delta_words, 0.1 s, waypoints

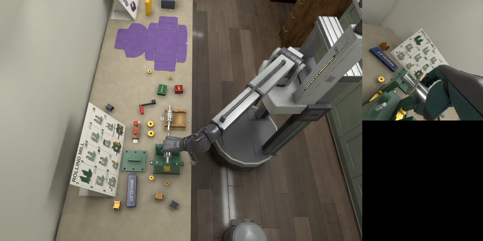R 3 1166 443, -18 96 20, -98 -19 0, 31, tips 15 21 122, 25 66 123, 7 67 123, -8 28 64, -17 31 56. Base. Camera 1370, 6 88 47, 100 -6 0

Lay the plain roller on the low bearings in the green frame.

R left 1 down 5 near 5 tipaway 0 close 15t504540482i496481494m499480491r500500499l501500501 B499500500
